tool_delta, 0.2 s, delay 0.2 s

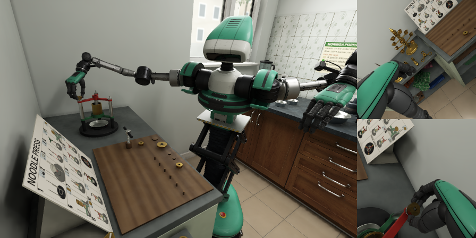R -541 304 965, 0 100 -1, -37 -1 -93, 24, tips 15 28 124, 24 67 126, 6 66 125, -10 40 66, -21 39 60. L 446 218 518, 0 100 -1, 90 1 43, 96, tips 15 12 123, 21 -106 124, 4 -106 125, -13 -107 122, -28 -104 102. Base. Camera 539, 2 39 92, 100 -5 0

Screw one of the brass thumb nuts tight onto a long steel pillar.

R501500500501499546483t501516496i499491498m500495498r500500495l501500497 L500501500 B500500500
